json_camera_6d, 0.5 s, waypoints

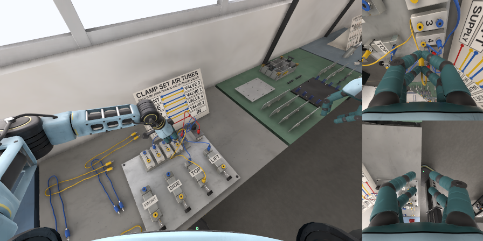R 539 -21 497, -12 68 73, 58 64 -50, 25, tips 19 -20 131, 19 21 131, -19 20 131, -19 -21 131. L -41 75 658, 33 47 82, -38 -73 57, 0, tips 19 4 133, 19 -7 134, -19 -10 133, -19 4 132. Base. Head -1 52. Camera 733, 0 -62 -79
{"right": {"position": [0.539, -0.021, 0.497], "rotation": [0.808, -0.361, 0.465, 0.577, 0.643, -0.504], "gripper": 0.025, "thumb": [0.019, -0.020, 0.131], "index": [0.019, 0.021, 0.131], "middle": [-0.019, 0.020, 0.131], "ring": [-0.019, -0.021, 0.131]}, "left": {"position": [-0.041, 0.075, 0.658], "rotation": [-0.863, 0.501, 0.065, -0.380, -0.727, 0.572], "gripper": 0.000, "thumb": [0.019, 0.004, 0.133], "index": [0.019, -0.007, 0.134], "middle": [-0.019, -0.010, 0.133], "ring": [-0.019, 0.004, 0.132]}, "base": [0.000, 0.000, 0.000], "head": [-0.015, 0.905]}

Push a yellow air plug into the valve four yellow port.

{"right": {"position": [0.539, -0.021, 0.497], "rotation": [0.808, -0.361, 0.465, 0.577, 0.643, -0.504], "gripper": 0.025, "thumb": [0.019, -0.020, 0.131], "index": [0.019, 0.021, 0.131], "middle": [-0.019, 0.020, 0.131], "ring": [-0.019, -0.020, 0.131]}, "left": {"position": [-0.038, 0.084, 0.673], "rotation": [-0.858, 0.508, 0.076, -0.381, -0.728, 0.570], "gripper": 0.000, "thumb": [0.019, -0.005, 0.128], "index": [0.019, 0.009, 0.127], "middle": [-0.019, 0.004, 0.127], "ring": [-0.019, -0.008, 0.127]}, "base": [0.000, 0.000, -0.001], "head": [-0.015, 0.905]}
